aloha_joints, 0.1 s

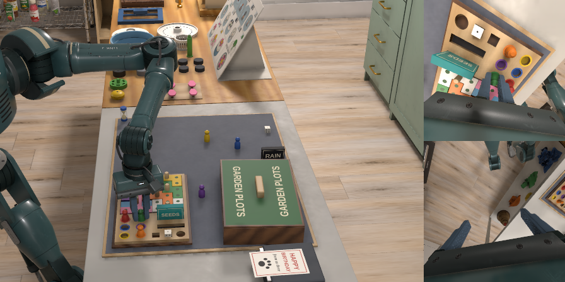R joints 128 50 -101 114 -60 97 -116, 368 -194 283, 0 0 -100, 0 100 0, 110. L joints 94 45 -107 107 -92 75 31, 435 189 36, 0 0 -100, -51 -86 0, 16. Torso joints 317. Base. Camera 1337 -640 993, -54 66 -53, 77 64 0
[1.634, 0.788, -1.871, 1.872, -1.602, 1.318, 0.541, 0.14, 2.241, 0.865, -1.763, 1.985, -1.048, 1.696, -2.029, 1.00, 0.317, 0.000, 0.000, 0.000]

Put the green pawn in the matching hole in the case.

[1.632, 0.791, -1.867, 1.868, -1.595, 1.315, 0.532, 0.28, 2.241, 0.864, -1.763, 1.985, -1.047, 1.696, -2.029, 1.00, 0.317, 0.000, 0.000, 0.000]
